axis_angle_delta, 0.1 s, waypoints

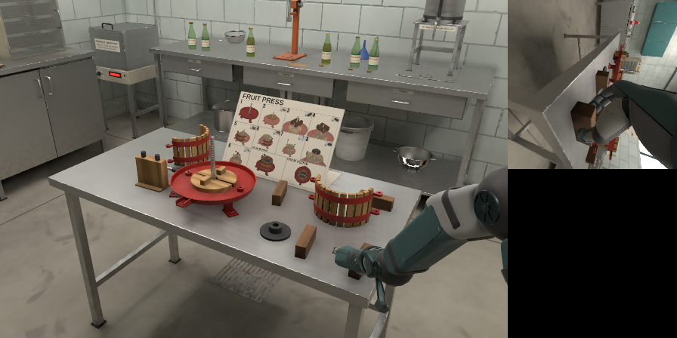R 601 -409 31, 14 -75 -64, 98 18 0, 46, tips 15 17 124, 21 77 126, 4 78 125. Base. Camera 211 392 716, 61 -65 -44, -73 -69 1

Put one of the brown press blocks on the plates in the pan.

position: 0.0 0.0 0.1; rotation: 0.79 -0.48 -0.38 0.4; gripper: 3.6; thumb: 0.0 0.5 0.0; index: 0.0 -0.5 0.0; middle: 0.0 -0.5 0.0
base: 0.0 0.0 0.0
